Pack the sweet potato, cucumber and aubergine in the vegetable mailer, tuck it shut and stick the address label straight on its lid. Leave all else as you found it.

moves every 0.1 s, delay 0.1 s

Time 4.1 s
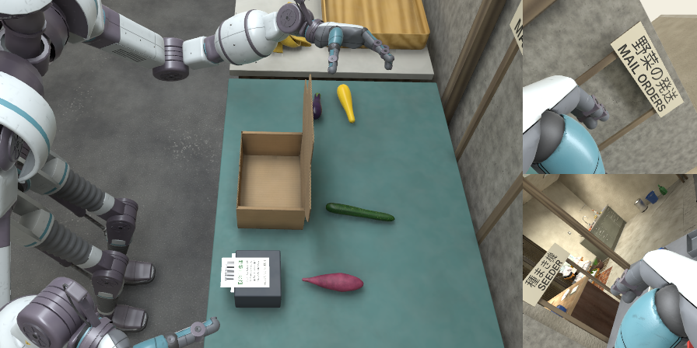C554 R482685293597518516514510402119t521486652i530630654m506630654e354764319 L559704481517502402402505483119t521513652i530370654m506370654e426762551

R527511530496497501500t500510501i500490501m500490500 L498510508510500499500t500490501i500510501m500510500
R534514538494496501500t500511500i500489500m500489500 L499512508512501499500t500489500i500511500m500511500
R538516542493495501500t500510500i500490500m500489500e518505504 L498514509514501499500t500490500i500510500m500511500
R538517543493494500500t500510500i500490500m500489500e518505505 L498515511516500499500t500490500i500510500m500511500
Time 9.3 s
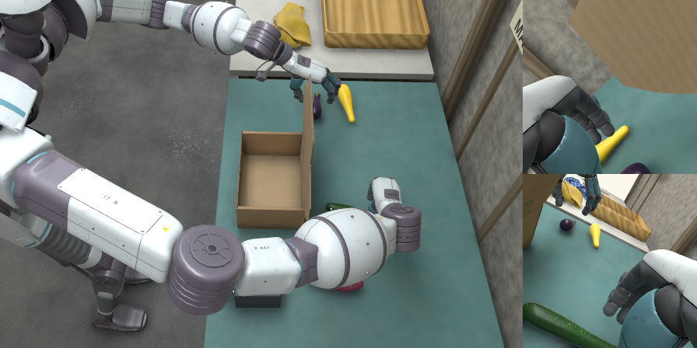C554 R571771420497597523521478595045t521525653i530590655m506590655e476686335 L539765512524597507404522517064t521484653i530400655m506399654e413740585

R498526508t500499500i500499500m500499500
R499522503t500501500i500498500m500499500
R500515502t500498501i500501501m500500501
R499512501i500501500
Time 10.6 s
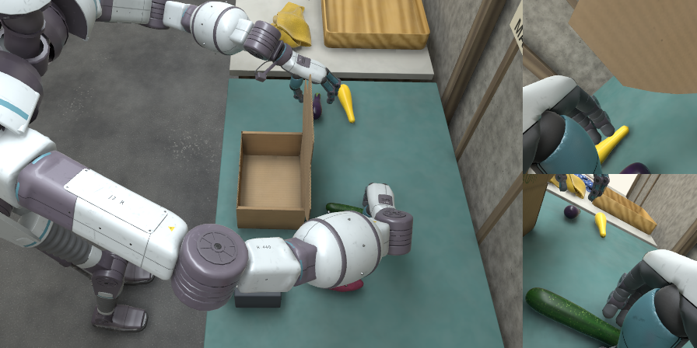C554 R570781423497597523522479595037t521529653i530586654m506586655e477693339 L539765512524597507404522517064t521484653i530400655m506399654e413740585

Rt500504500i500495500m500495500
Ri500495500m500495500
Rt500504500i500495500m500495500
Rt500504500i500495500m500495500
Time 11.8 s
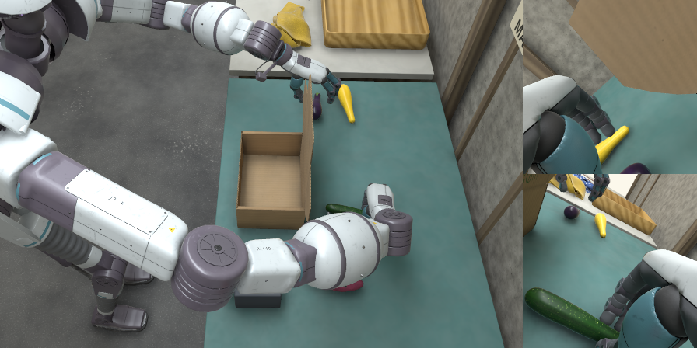C554 R570781423497597523522478595016t522539652i530575654m506575654e476693339 L539765512524597507404522517064t521484653i530400655m506399654e413740585

R493475482503503498500m500493497
R485477468506506496500
R476482454510511494500e457496434
R468484449512514493500
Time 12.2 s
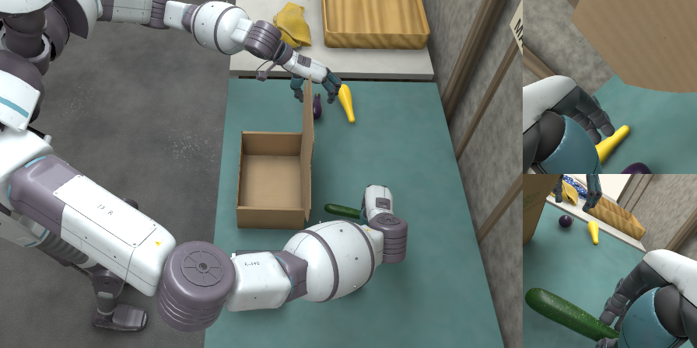C554 R567773415503596528526473593016t522538653i530574654m506575654e471689328 L539765513524597506404522517064t521484653i530400655m506399654e413740585

R461487449512516494500
R457487454513518496500
R454486460513519498500
R450486464512521500500
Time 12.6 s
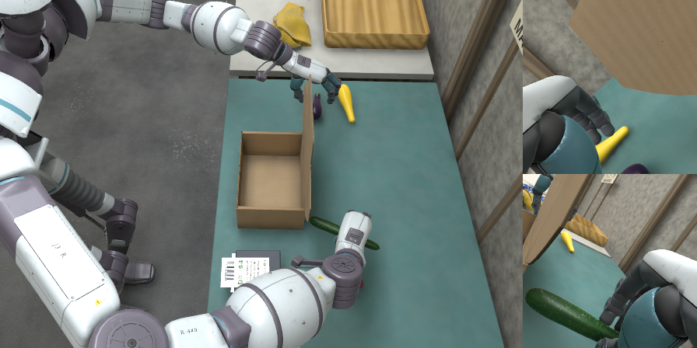C554 R553767396518590541543456578016t522538653i530574654m505574654e447690301 L539765512524597506404523517064t521484653i530400655m506399654e413740585

R447486471511522503500
R445485477510523506500
R444485486508523508500
R446485493507523510500
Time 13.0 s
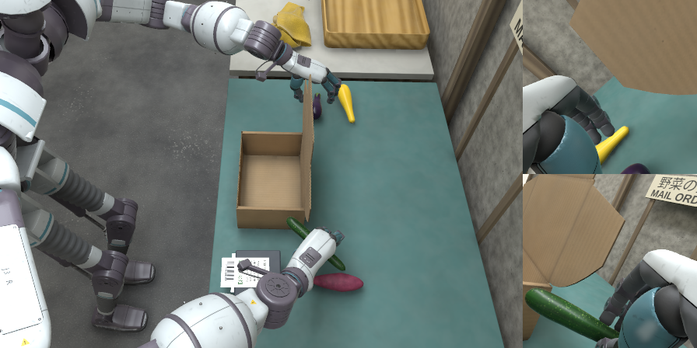C554 R532761385528585546567449554016t522538653i530574654m505574654e419688283 L539765512524597506404523517064t521484653i530400655m506399654e413740585

R456488500505518510500e470471486
R467491503502514510500e483476492
R473494504501511510500e488483495
R473494506500510511500e489487496
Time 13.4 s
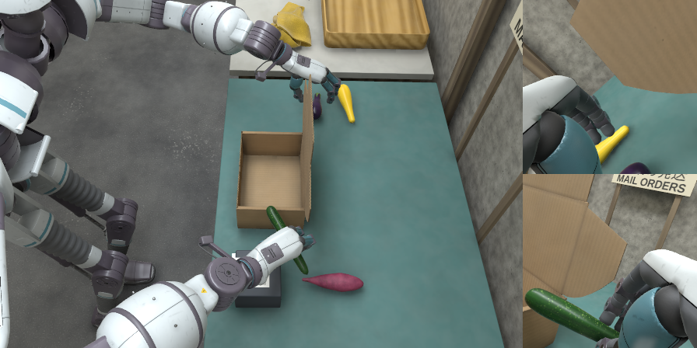C554 R515756384528586543584457533016t522538653i530574654m505574654e405678276 L539765512524597506404522517064t521484653i530400655m506399654e413740585

R468491513498511514500e494489498
R463489522496513517500
R462488533494512521500
R465489542491510523500
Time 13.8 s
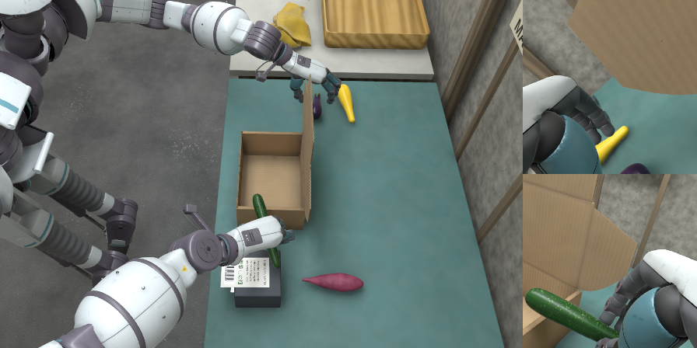C554 R499752391514592536596479516016t522538653i530574654m505574654e404672276 L539765512524597507404522517064t521484653i530400655m506399654e413740585

R474491552489506523500e569486525
R483493558487503521500e584497538
R494495562487500519500e590509549
R503496564487498516500e588520557
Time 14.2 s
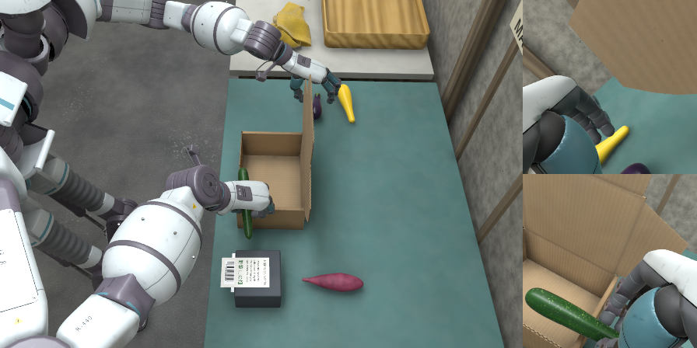C554 R489750409491597522599507511016t522538653i530574654m505574654e425669284 L539765512524597507404522517064t521484653i530400655m506399654e413740585

R511498561489497512500e580516563
R514499556491497509500
R513500542493497506500
R510500529496498504500
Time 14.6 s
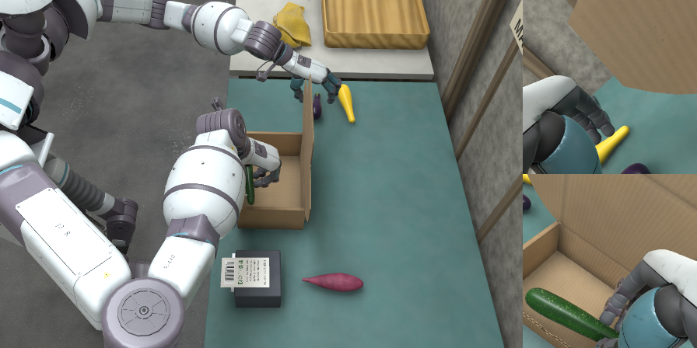C554 R492749431474596507596525512016t522538653i530574654m505574654e456675307 L539765512524597507404522517064t521484653i530400655m506399654e413740585

R506500515498499502500
hold
hold
R501499500
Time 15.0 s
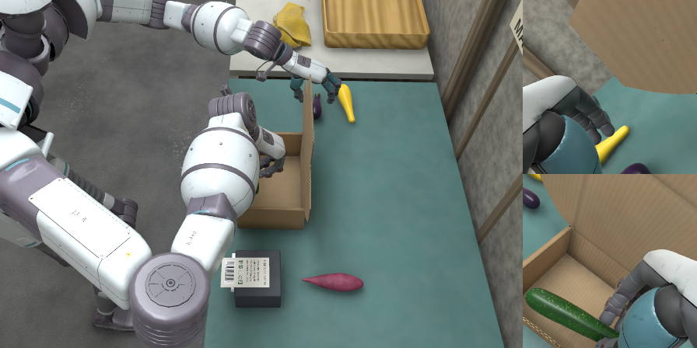C554 R494749436471596503595528513016t522538653i530574654m505574654e465674316 L539765512524597507404522517064t521484653i530400655m506399654e413740585

hold
R501502501501498499500
R501507500501495498500
R501517498501494497500
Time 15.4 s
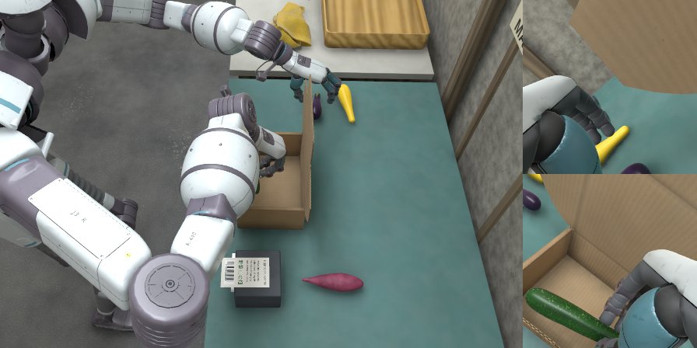C554 R495750437472596503595527515016t522538653i530574654m505574654e465675316 L539765512524597506404522517064t521484653i530400655m506399654e413740585

R501531498500495498500e498514499
R501543499e499522501
R501548500e500524504
R500545500e499524503
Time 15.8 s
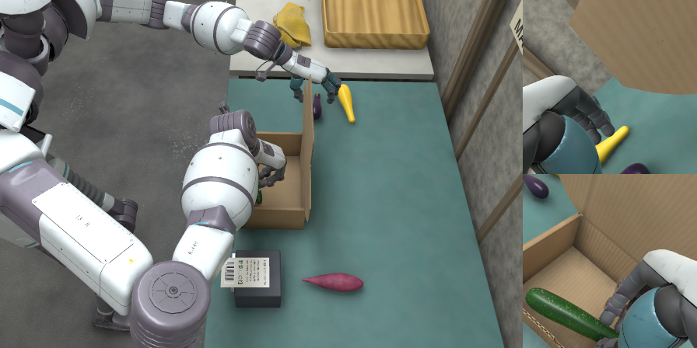C554 R495763436474597502595525520016t522538653i530574654m505574654e464680316 L539765512524597507404522517064t521484653i530400655m506399654e413740585

R500535500e499519503
R499526499e499515502
R500519500e499511501
R500514500e499508501
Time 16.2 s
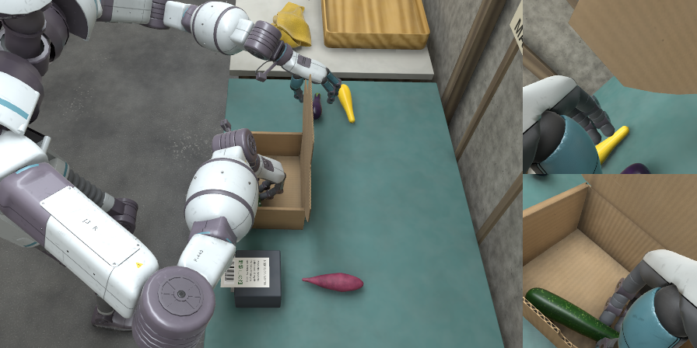C554 R495777436474596502595525520016t522538653i530574654m505574654e464688317 L539765512524597507404522517064t521484653i530400655m506399654e413740585

R500507500
hold
hold
hold
Rt501510497i499493498m501496498 L500510504t500497500i500503500m500503500
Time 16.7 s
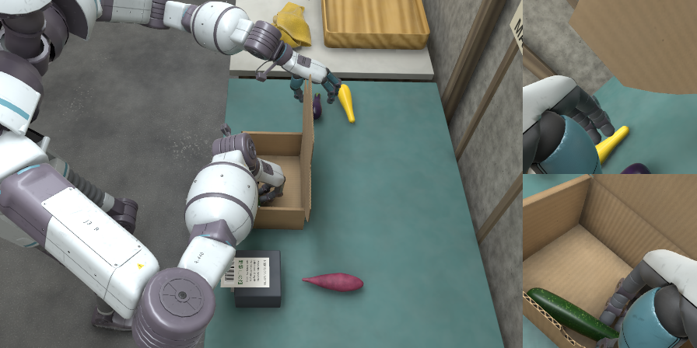C554 R495779436474597502595525520016t522538653i530574654m505574654e464690318 L539765512524597507404522517064t521484653i530400655m506399654e413740585

R500500500t500502500i500499500m500499500 L500520508t500499500i500501500m500501500
Rt500499500i500501500m500501500 L501528509t500490499i500506499m500503499
R500499500 L502527507t500499500i500501500m500501500
R500493500t500500499i500501500m500501500 L502526503t500497500i500503500m500501500
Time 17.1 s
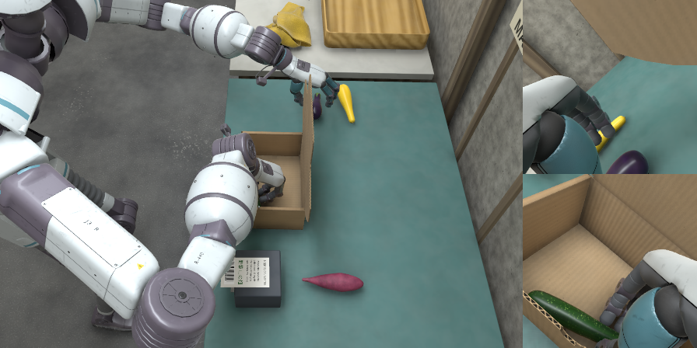C554 R495779436474597502595525520019t522537653i530576654m506576655e464690318 L540773515524597506404522517056t522479653i530403654m506402654e410741585

R500485500t500499500i500501500m500501500 L501522501t501487499i500510499m500506500
R500470500t500496500i500505500m500505500 L501516500t500501500i500501500m500501500
R500458500t500494501i500507500m500508500e501476496 L501511501t500503500m500501500
R501452501t500496500i500507500e502471496
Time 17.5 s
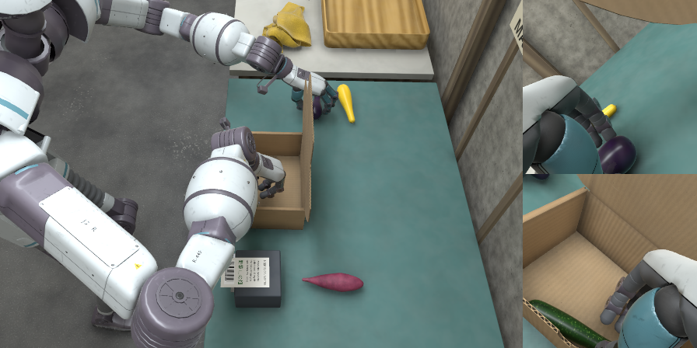C554 R495771436474597502595525520024t522535653i530578654m506579654e463688317 L540781516524597506404522517047t522474653i530408654m506405654e408744583

R500455501t500498500e502473498 L500503501
R500466501m500502500e501481498 Lt499505501
R501476500e500486498 Lt499506501
R501488500 Lt499507501
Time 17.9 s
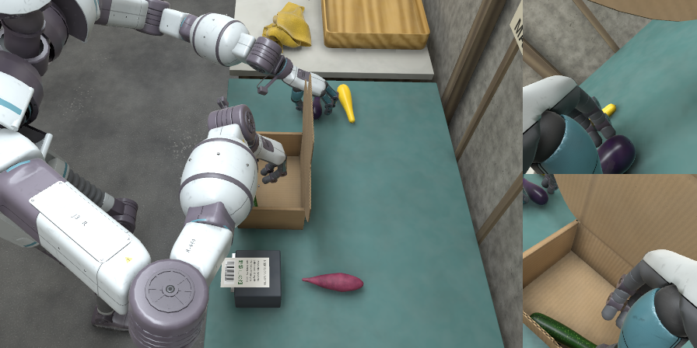C554 R495755436475597502595525520032t522532653i530584654m506584655e464678315 L540781516524597506404522517051t522476653i530404655m506404654e408744583

Lt499508501
Lt499508501
Lt499509501
hold
Lt499509500
R500499499500499500500t500498500i500502500m500502500 Lt499503500i500502500m500501500
R498496490500498500500t500494500i500506500m500505500 L499503500t500497500i500505500m500504500
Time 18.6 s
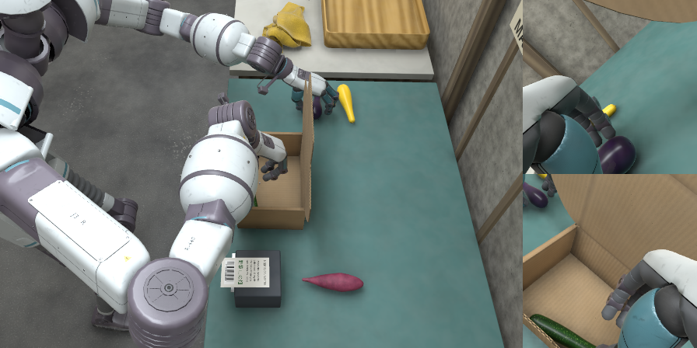C554 R495753436474597502595525520032t522532653i530584654m505585655e464676315 L540781516524597506404522517053t521478653i530404655m506404654e409744583

R496493478500497500500t500491500i500509500m500509500 L499502500i500505500
R494489462500494499500t500489500i500511500m500511500 Lt500496500i500505500m500504500
R493487451500492499500t500488500i500511500m500511500e458488458 Lt500496500i500505500m500504500
R495486445500490500500t500491500i500509500m500508500e452485456 Lt500496500i500505500m500504500
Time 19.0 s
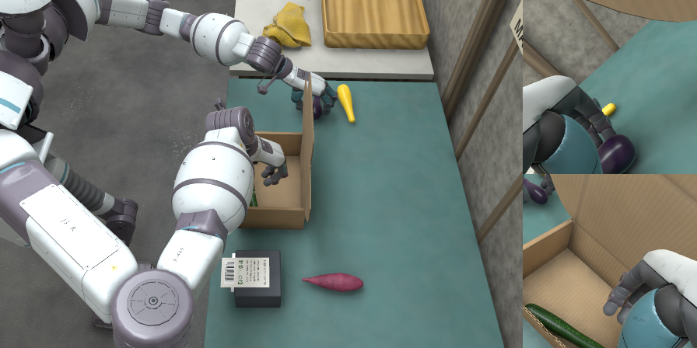C554 R494751428475597501594524525049t521524653i530593654m505593655e457675308 L540781516523597506404522517046t522476653i530410655m506408654e408744583

R496488444499489500500e449489458 Lt500496500i500505500m500504500
R500492444499487500500e449493463 Lt500501500i500502500m500504500
R503495444500486499500e448495467 Li500500499m500504500
R509499444500484499500e452498472 Lm500504501
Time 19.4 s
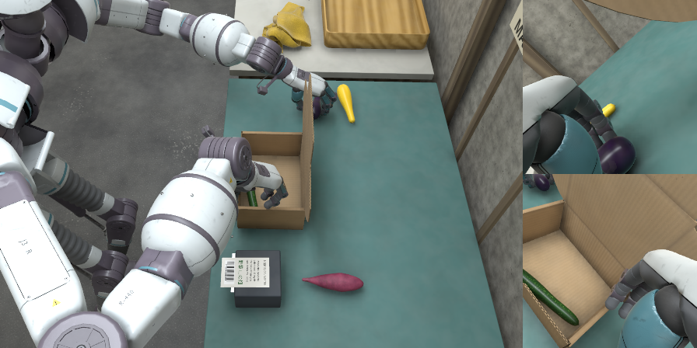C554 R492746406476597496589524539066t521515653i530601654m505601655e437670291 L540781516524597506404522517039t521473653i530414655m506413654e408744583

R514503444500482497500e457500478 Lm500504500
R520508448500479496500e467500484 Li500499500m500505500
R526512453501477495500 Lt500498500m500501500
R531516460501476493500 Lt501491499i500503500m500502499
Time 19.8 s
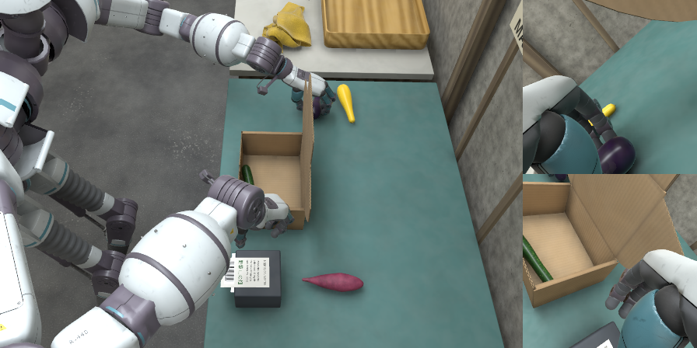C554 R499747381482598491575520563066t521515653i530602654m505601655e418670280 L540781515524597506404522517038t521474653i530413654m506418655e408744583

R535518467500476491500 L500499501t501486497i500507499m500503498
R537519476499476489500 L500492500t501485497i500509499m500505498
R538520483499476488500 L497482500500501500500t501485497i500509498m500507498e502490507
R539518489499478486500 L488472499500504499500i500509498e496482516
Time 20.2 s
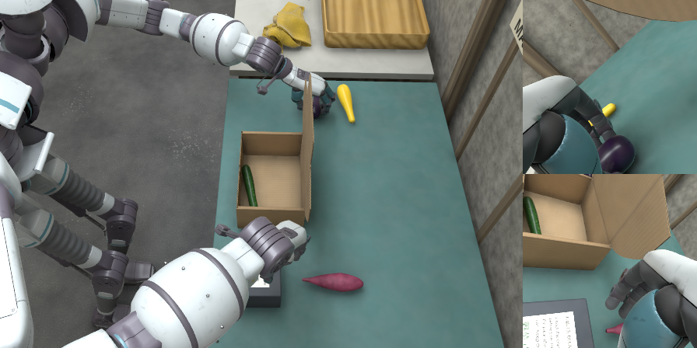C554 R511753370496599488556512582066t521515653i530602654m505601655e418672280 L540781516524597507404522517034t522470653i530414654m506417654e408744584

R539516493498479484500 L476469499500507498500i500509498e487474524
R537514498497480483500 L462470498499511498500t500486497
R536511501496481482500 L452473495499514498500
R532509503495483483500 L448477489499516499500
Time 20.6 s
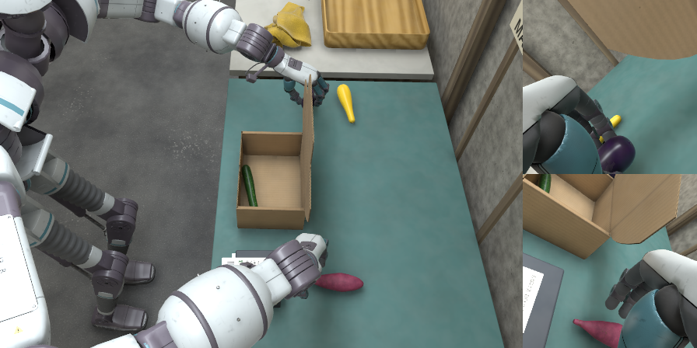C554 R528760367519598489530505595066t521515653i530602654m505601655e424676283 L532769515526596504406524525033t522470653i530415654m506418654e404735592

R529505503495486485500e513504507 L449479481499516499500
R522503504496490488500e511502506 L455481471499515500500
R515502503497493491500 L462483462499515501500
R507501501 L472485453500514501500
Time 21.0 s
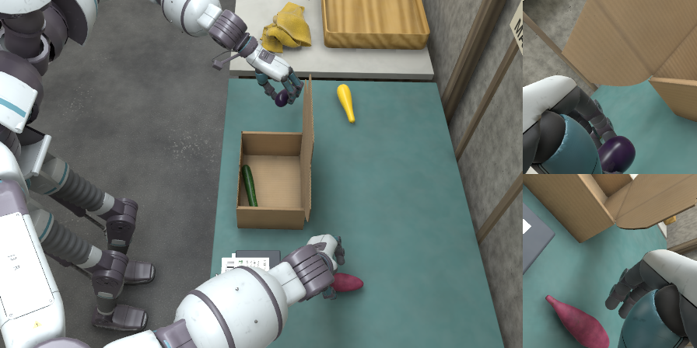C554 R541762368540591489512506599066t521515653i530602654m505601655e429679287 L512760508529596498414527544033t522470653i530415654m506418654e394720603

R503500500 L481486448500513501500
L490488444500511500500
L497489443500510500500
L503490443499509500500
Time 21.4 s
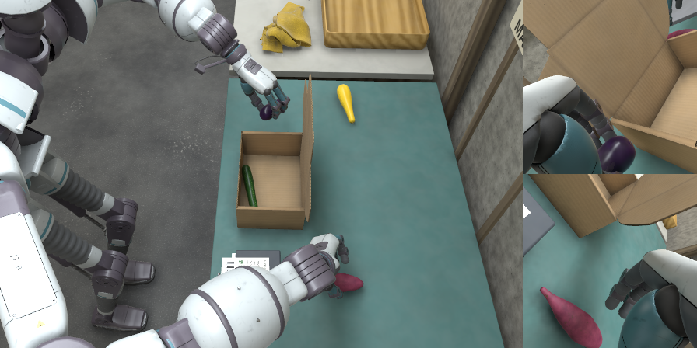C554 R543762369544589489509507599066t521515653i530602654m505601655e430680287 L503755488528596493423526559033t522470653i530415654m506418654e401726598

L507490444499508501500
L510492448500507501500
L510493455500506500500
L508495466499504500500
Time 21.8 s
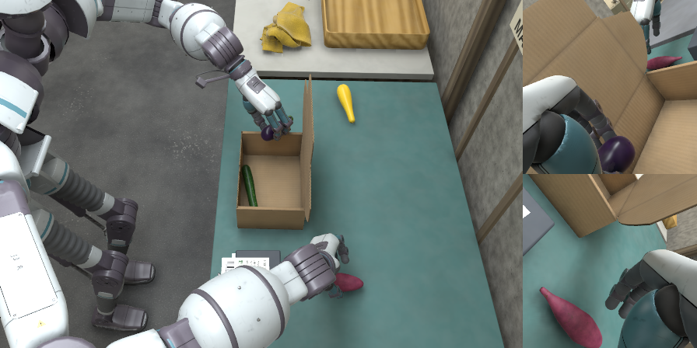C554 R543762369544589489509507599066t521515653i530602654m505601655e430680287 L506751466526596490430526567033t522470653i530415654m506418654e418739583

L505496478499503500500
L503498489
hold
hold
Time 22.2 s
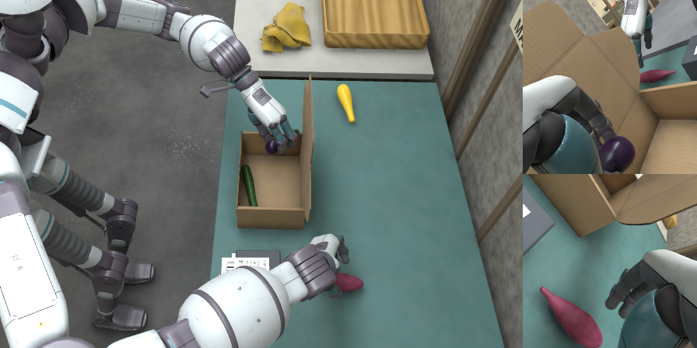C554 R543762369544589489509507599066t521515653i530602654m505601655e430680287 L508750455526596489433526570033t522470653i530415654m506418654e426743575

hold
hold
L499511499
L499523498e490505501
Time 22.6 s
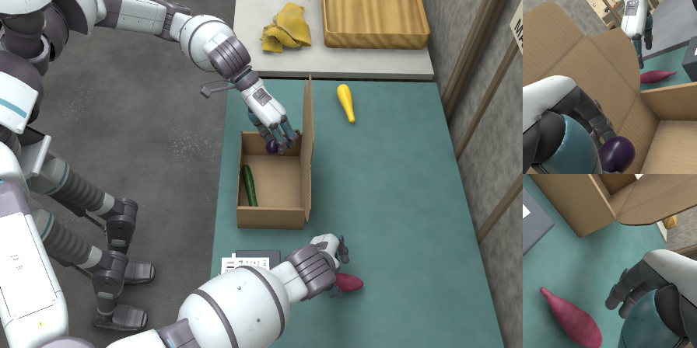C554 R543762369544589489509507599066t521515653i530602654m505601655e430680287 L508750455526596488433526570033t522470653i530415654m506418654e426743575

L499537499e485509501
L500542500
L499545500
L500541500
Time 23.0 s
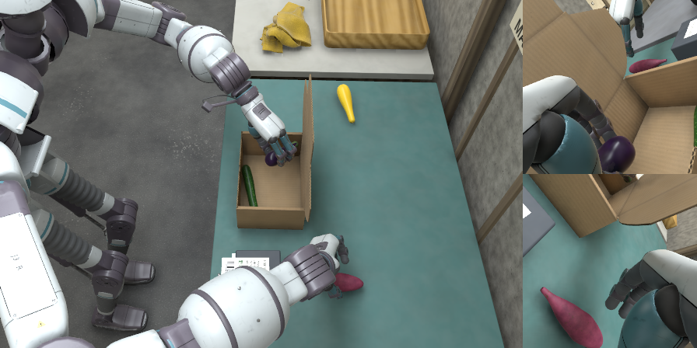C554 R543763369544589489509507599066t521515653i530602654m505601655e430680287 L508765455525596488433526570033t522470653i530415654m506418654e421747575

L499534500
L500526500
L500518500
L500514500
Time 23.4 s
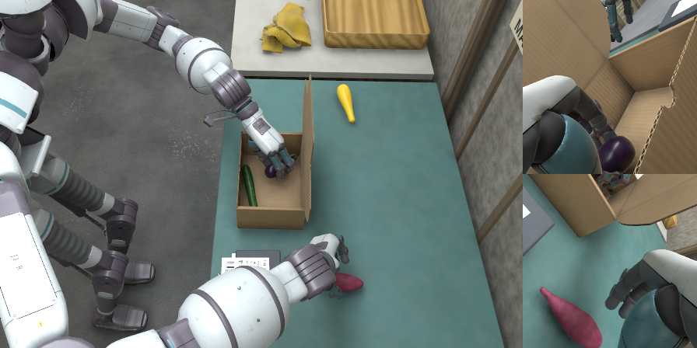C554 R543762369544589489509507599066t521515653i530602654m505601655e430680287 L508777455526596488433526570033t522470653i530415654m506418654e415751574

L500508500t499486497
L500503500
hold
hold
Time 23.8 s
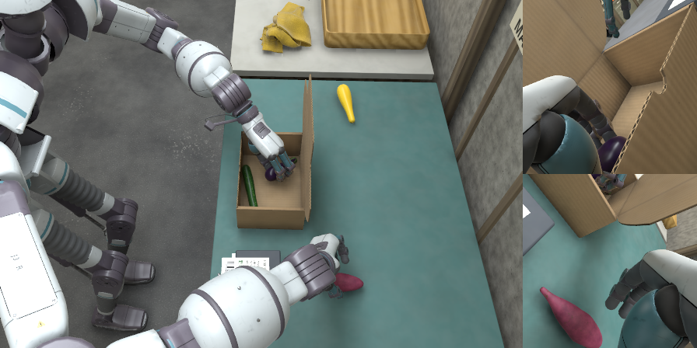C554 R543762369544589489509507599066t521515653i530602654m505601655e430680287 L508780455526596488433526570033t521470653i530415654m506418654e414752573

R502511504t500505500i500496500m500496500 Lt500493499i500504499m500503499
R503522508500499500500t500504500i500499500m500499500 Lt501500500i500500501m500501500
R505533511t500508500i500496500m500498500 Lt500501500i500499500m500499500
R507533509t500502500m500498500 L501499500
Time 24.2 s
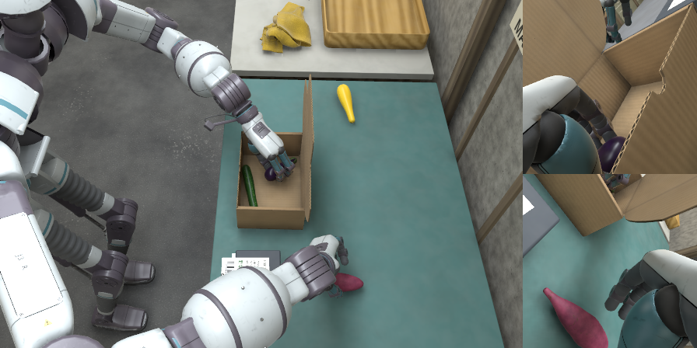C554 R544768371544589490508507599061t522518653i530600654m505599655e432681288 L508780455526596488433526570035t521471653i530414655m506417655e414752573

R506531506t500502500m500498500e511511509 L500494500t500501500i500499500m500499500
R504524502t500507499i500494499m500496499 L500485500i500499500m500499500
R503518500t500499500i500499500m500499500 L500469500t500504500i500495500m500495500
R502514499 L499458500t500505500i500495500m500492500
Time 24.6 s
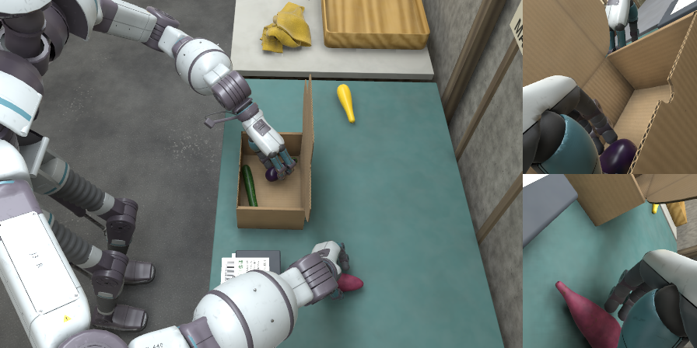C554 R546779373544589490508507599051t522524653i530595654m506596654e436686292 L508776455526596488433526570038t521473653i530413655m506416655e414751574

R502508499 L500453500t500503500i500496500
L500456500i500499500
L500466500
Ri500502501 L501476500
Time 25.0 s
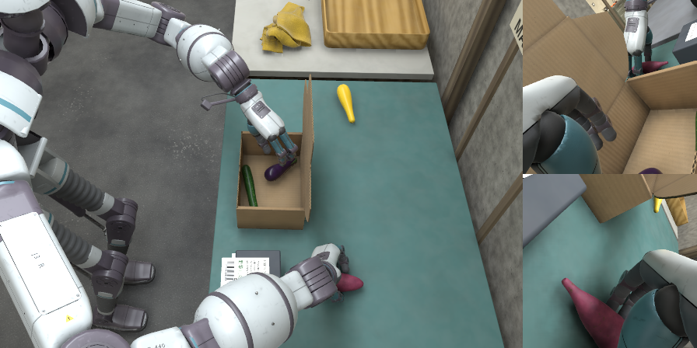C554 R546781373545589491508506599055t521520653i530595654m505596655e437688292 L508759455526596488434527570048t521476653i530408655m506409655e421747574

L501488500
Ri501503501 L501495500
hold
hold
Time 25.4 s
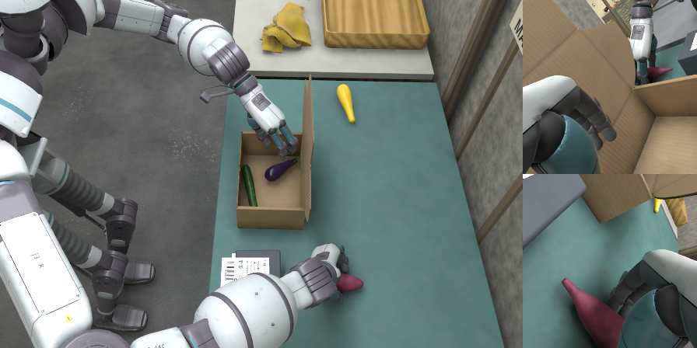C554 R546781373545589491508506599055t521520653i529595655m505596655e437688292 L508754455526596488433526570048t521476653i530408655m506408655e424745574

Ri501504500
hold
Ri501505500
Ri501505501 L501501499
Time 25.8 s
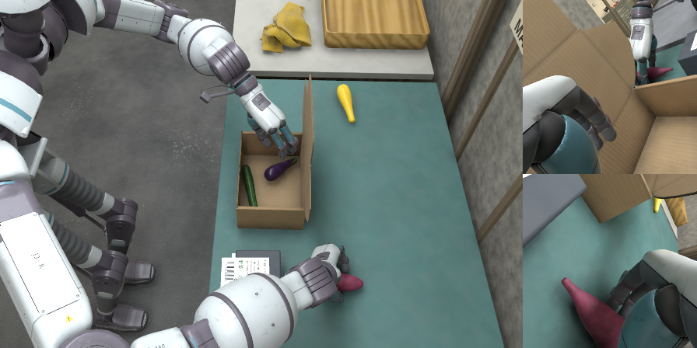C554 R546781373545589491508506599055t521520653i530595654m505596655e437688292 L508754455526596488433526570048t521476653i530408655m506408655e424745574

L502501500
hold
Ri501505501 L501500500
hold
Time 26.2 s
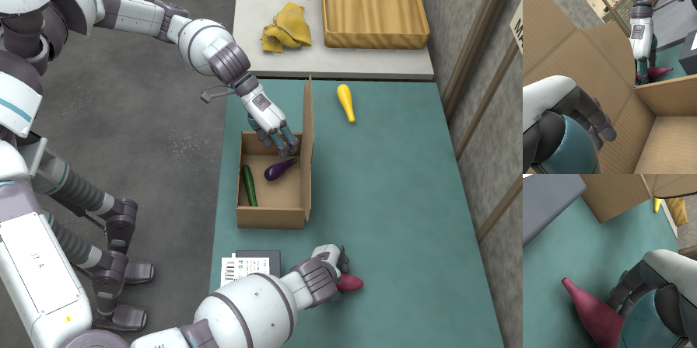C554 R546781373545589491508506599056t521520653i530595655m505596655e436688292 L508754455526596488433526570048t521476653i530408655m506408655e424745574

Ri501506501
hold
hold
hold
R500503500t500503500i500497500m500496500 L498492506t500496500i500503500m500503499
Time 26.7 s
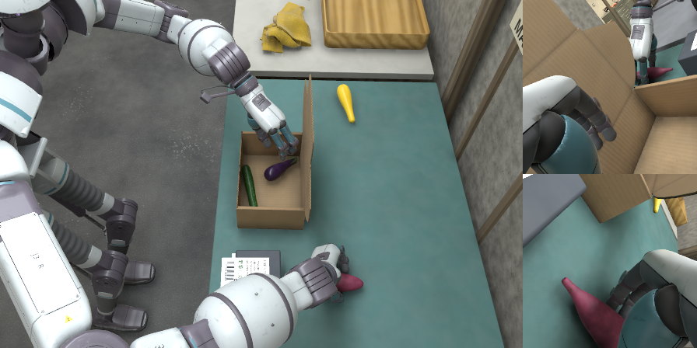C554 R546781373545589491508506599056t521520653i530595655m505596655e436688292 L508754455526596488433526570048t521476653i530408655m506408655e424745574

Rt500505500i500495500m500495500 L494482514499500502500i500502500m500502499
R500502500i500494500m500495500 L491469525498499503500t501492499i500504499m500503499
Rt500504500i500494500m500495500 L489462532497499505500t500499500i500502500m500501500e494466532
Rt500503500i500494500m500495500 L491460539497498507500t500497500i500503500m500501500
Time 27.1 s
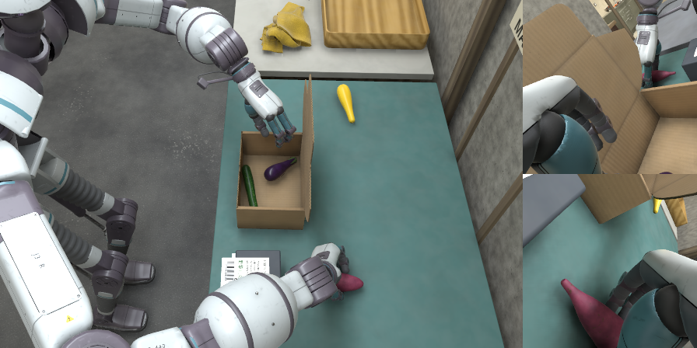C554 R546781373545589491508506599047t522524653i530592655m506591655e437688292 L505746461524596487432526569039t522471653i530411654m506411654e423740579

Rt500503500i500494500m500495500 L495462542496498509500t500502501i500499501
Rt500503500i500493500m500495500 L499468541495498509500t500498500i500501500m500501500
Rt500503500i500493500m500495500 L502472537496499507500t500502500i500499500
Rt499500500i501497499m500499500 L503479528497499505500t500501500
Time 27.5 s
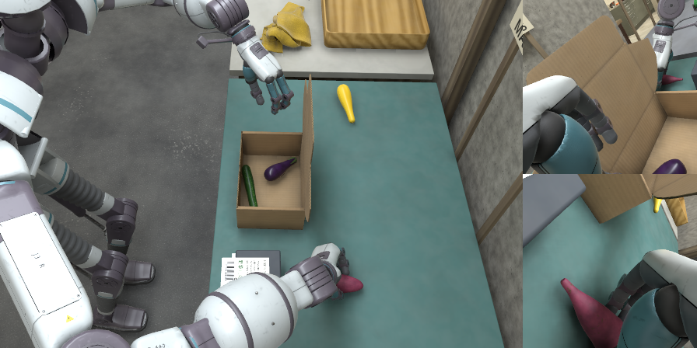C554 R546781373545589491508506599040t522527653i529587655m506586655e437688292 L503731477514597482428523566038t521471653i530412655m506412654e418724593

Rt500506499i501495498m500499499 L503484518498499504500
Rt501513498i500493498m500498499 L502493509
Rt502516497i500491498m500496498
hold
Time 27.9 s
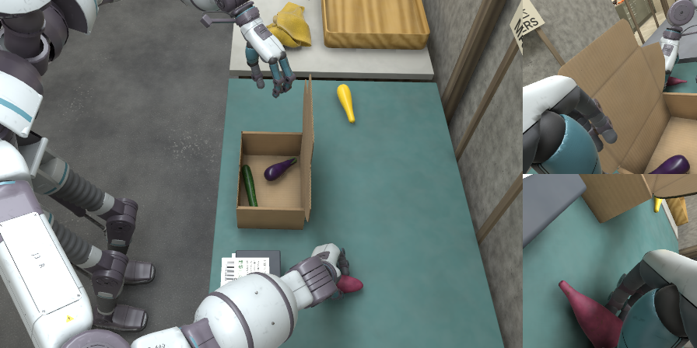C554 R546782373545589490508507599037t521528653i530585654m505585654e437688292 L503726484510597480426521565040t521472653i530412655m506412654e415717598

R500500499t501515497i500489498m501494499 L500500499
R499492500
R496482500
R490470498500502500500t501514497i500491498m500495498e489483490 L500500500
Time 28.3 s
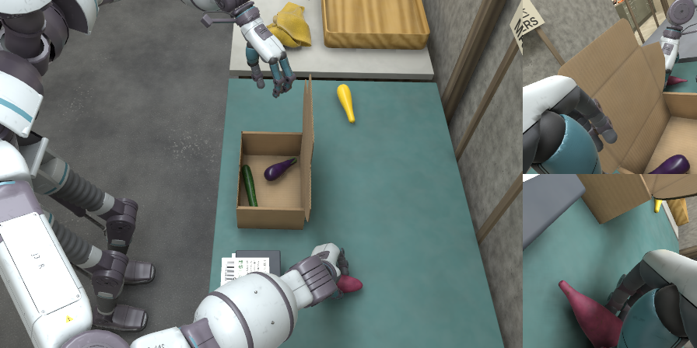C554 R546780373544589490508507599036t521528653i530584655m506585655e436688292 L503726484510597480426521564040t521472653i530412655m506412654e415717598

R482463495501504500500t501513497i500492498m500496498e481479485
R474458492502507500500t501514497i499491498e471477480
R466458489503510500500t502516497i499490498m500495499
R459460490504512500500
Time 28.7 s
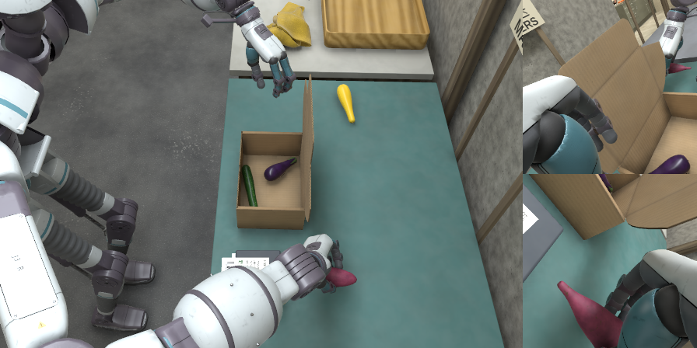C554 R538765370544589488515505599037t521528653i530584655m506585654e429681287 L503726484510597480426521564040t521472653i530412655m506412654e415717598

R455463494504513500500
R453467502504514500500
R452472511504514499500
R455478525504515499500
